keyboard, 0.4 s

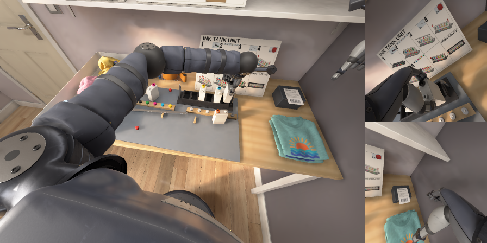R 527 277 390, 0 100 0, 81 0 58, 96, tips 15 -12 123, 21 106 124, 4 106 125, -13 107 122, -28 104 102. L 236 464 511, 0 100 -1, -13 -1 -99, 54, tips 15 -12 125, 24 -81 125, 7 -81 125, -10 -42 56, -22 -42 51. Base. Head 27 56. Camera 619, 0 83 56, 100 0 0

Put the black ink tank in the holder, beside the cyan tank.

L> d1 f21 w18 e2 x15
